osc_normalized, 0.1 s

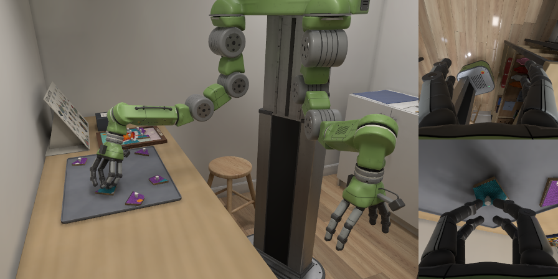R 605 -310 40, 48 14 -87, -28 96 0, 17, tips 18 -16 146, 18 16 146, -18 16 146, -18 -16 147. L 336 465 97, 0 0 -100, 93 -36 0, 126, tips 18 74 147, 18 -74 147, -18 -74 147, -18 74 147. Base. Camera 1050 674 601, -66 -66 -37, -71 71 -1

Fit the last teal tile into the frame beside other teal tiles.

[0.001, -0.002, -0.006, 0.000, 0.000, 0.000, 0.87, 0.000, 0.000, 0.000, 0.000, 0.000, 0.000, 0.000, 0.000, 0.000, 0.000, 0.000, 0.000, 0.000, 0.000, 0.000, 0.000, 0.000, 0.000, -1.00, 0.000, 0.000, 0.000, 0.000, 0.000, 0.000, 0.000, 0.000, 0.000, 0.000, 0.000, 0.000, 0.000, 0.000, 0.000]
